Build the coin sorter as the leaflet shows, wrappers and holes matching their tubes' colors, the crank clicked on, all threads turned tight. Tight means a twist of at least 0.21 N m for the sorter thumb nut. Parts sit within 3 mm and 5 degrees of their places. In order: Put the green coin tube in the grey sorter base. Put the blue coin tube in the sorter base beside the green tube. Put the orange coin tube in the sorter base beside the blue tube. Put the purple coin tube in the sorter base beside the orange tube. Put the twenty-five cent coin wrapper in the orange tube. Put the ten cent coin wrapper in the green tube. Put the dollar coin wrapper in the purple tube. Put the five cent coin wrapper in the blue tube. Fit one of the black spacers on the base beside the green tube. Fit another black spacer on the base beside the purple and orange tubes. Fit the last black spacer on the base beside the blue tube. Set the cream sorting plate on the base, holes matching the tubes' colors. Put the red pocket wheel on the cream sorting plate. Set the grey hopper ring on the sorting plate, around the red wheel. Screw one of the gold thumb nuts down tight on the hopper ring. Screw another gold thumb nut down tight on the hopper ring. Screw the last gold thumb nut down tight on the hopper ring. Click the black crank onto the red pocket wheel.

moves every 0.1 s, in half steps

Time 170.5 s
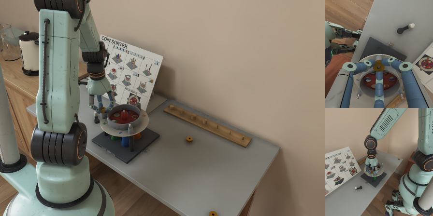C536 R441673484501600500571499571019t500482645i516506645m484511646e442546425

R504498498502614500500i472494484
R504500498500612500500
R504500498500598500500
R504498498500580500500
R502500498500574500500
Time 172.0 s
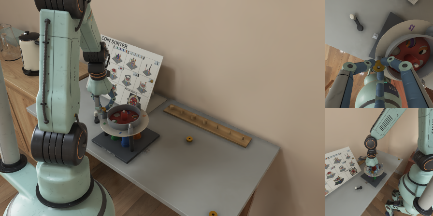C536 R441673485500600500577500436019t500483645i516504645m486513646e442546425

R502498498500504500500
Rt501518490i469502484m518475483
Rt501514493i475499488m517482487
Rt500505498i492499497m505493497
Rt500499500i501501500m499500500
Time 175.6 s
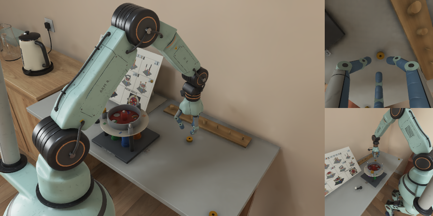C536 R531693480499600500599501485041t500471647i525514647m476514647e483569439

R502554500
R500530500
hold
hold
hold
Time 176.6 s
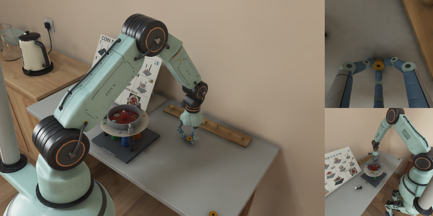C536 R532707481500600500599500485027t500480647i519511647m481511647e489577444

Rt500506500i495497500m504498500
Rt500500499i495497500m501500500
R500502500t500504498i496497498m505497498
Rt500509495i490494494m511493494
Rt500511495i488493493m513492493
R500496500m512493494
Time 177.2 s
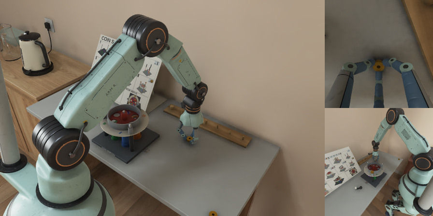C536 R532707481500600500599500485022t500482646i516509647m482510646e489578444

R498476500500496500500t500510496i489493494
R496456502500488500500
R481452506500460500500
R467460511500428500500
R460466514500414500500m512492494
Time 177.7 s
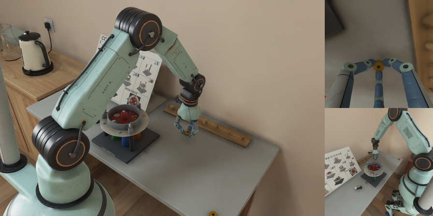C536 R529698482500600500599500514021t500482646i515509646m483510646e484571442

R458468514500410500500t500512495i487492493m513491493
R458468514500410500500t500513494i486491492m515490492
R458468514500410502500t500514494i485490491m516490491
R458470514500412502500
R458470514500410500500
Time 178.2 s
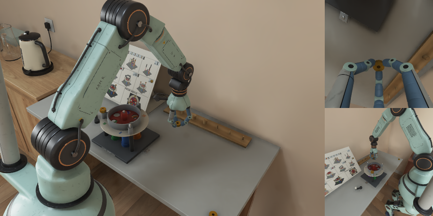C536 R518690485500600500562500579021t500482646i515509646m483510646e476564440

R460470514500410500500
R460468514500410502500
R458468514500408502500
R458470514500410500500
R458468514500410500500m515489492
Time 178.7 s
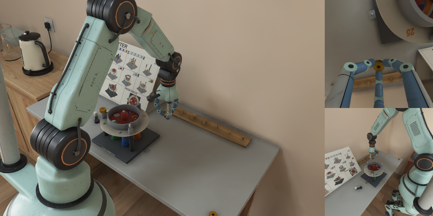C536 R506681490500600500473500596021t500482647i515509646m483510646e468559438

R458468514500410500500
R460470514500410500500
R460470514500410502500
R458470514500410502500
R458468514500410500500
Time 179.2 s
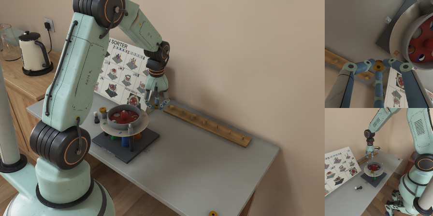C536 R495672493500600500410500544021t500482647i515509646m483510646e461554435

R458468514500410500500
R460470514500412502500
R460470514500412502500
R458468514502410500500i486489492
R458468514502408500500
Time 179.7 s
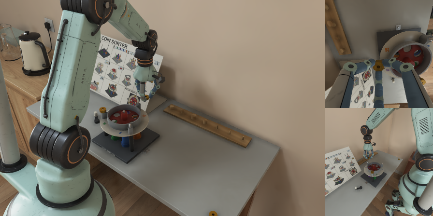C536 R484664497500600500408500461021t500482647i515509646m483510646e455551432

R461474512500414500500
R471492511500432500500
R479508508500452502500
R490510503500474502500
hold
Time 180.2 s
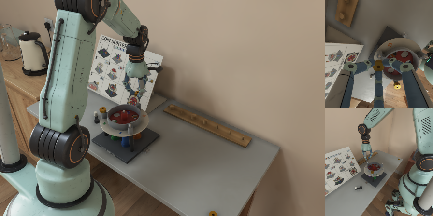C536 R476662500500600500442500418021t500482647i515509646m483510646e452550431

R500500500
hold
R500502500
R500514498502500498500
R500524496504500498500
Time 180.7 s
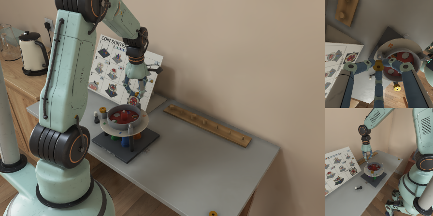C536 R476664499500600501443501418021t500482647i515509646m483510646e452550432

R500528496504500498500
R502526498504500496500
R502522498m514489492
R500516500
R500508500
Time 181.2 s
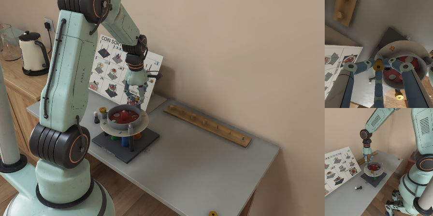C536 R477670499502600504443504418021t500482647i515509646m483509646e453551433

hold
hold
R500504500t500518491i483487489m518487489
R500508500i482487488m519486488
R500508500
R500506500500508500500
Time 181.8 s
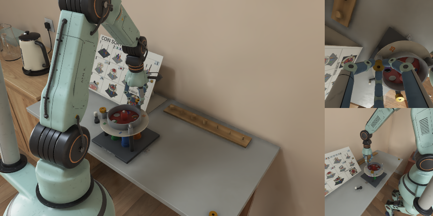C536 R477671499502600504443504418021t500482647i515509646m483509646e453552434

R500502500500550500500
R500502502500594500500
R500502502500616500500
R500502502502616500500
R502502502502618500500
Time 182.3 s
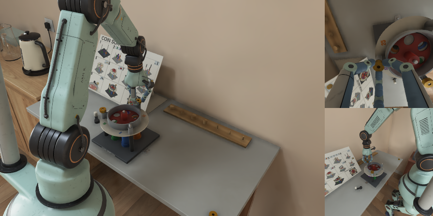C536 R476671499504600502401504484020t500482647i515509646m483510646e453552435

R502502502500618502500
R502502502500616502500
R502502502500618500500
R502502502502620500500
R504502502502618500500
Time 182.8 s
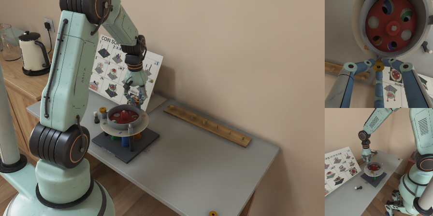C536 R476671499503600499442503581020t500482646i516509646m484510646e453553436

R504502502500618500500
R504502502500620502500i481487488m517484488
R504502500502618500500
R504502500502618500500
R504502500502616500500
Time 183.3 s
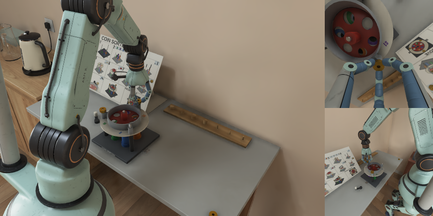C536 R476671499501600498537502593020t500482647i516508646m484510646e454553437

R504502500500618500500
R504502498500620500500t500519490i480488488m516484489
R504502498502620500500
R502502498502618500500
R502502498500618500500
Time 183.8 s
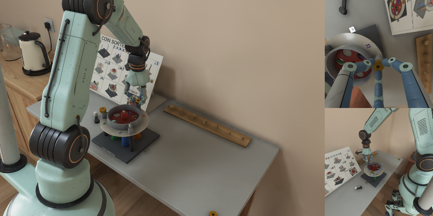C536 R477671499498600500600502498020t500481647i516508646m484509646e455553436

R502502498500618500500
R500502498502618500500i482489489
R500502498502618500500
R500502498500620500500
R500502500500618500500
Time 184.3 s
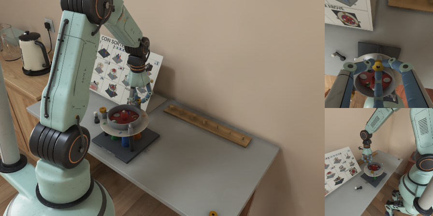C536 R477671499499600503543503410020t500481647i515508646m483508646e454552435

R500502500500610500500
R500502500500568500500
R500502500500526500500
Ri483487489
hold
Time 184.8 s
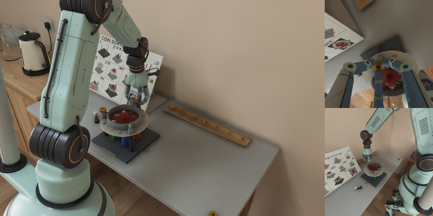C536 R477671499500600504491504400020t500481646i515508646m483508646e454552434

Rt500515493i487490492m514489492
R500502500500496500500t500505498i495497498m505496498
R500502500500492500500t500499500i501501500m499500500
R500502500500492500500t500497500i503502500m497501500
R500502502498484500500t500495500i504502500m496502500
R500502502498446500500
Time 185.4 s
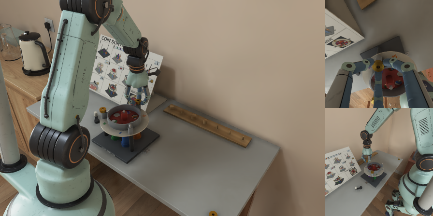C536 R477672499500600503498503400027t500478647i517510646m480510646e454552435

R500500500498406500500i503501500m499501500
R500500500498386500500i502501500m500501500
R500498500498380498500i502501500m500501500
R500498502500382498500
R500500500498382500500
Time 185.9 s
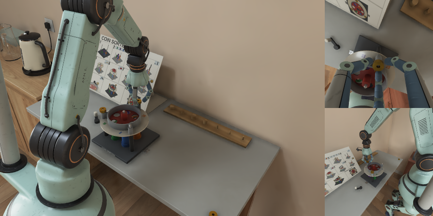C536 R477671499500600501583501444032t500475647i521512646m478511646e454553436

R500500500498382500500m500501501
R500500500500382498500
R500498500500382498500m500501500
R500498500500382498500
R500500500500384498500
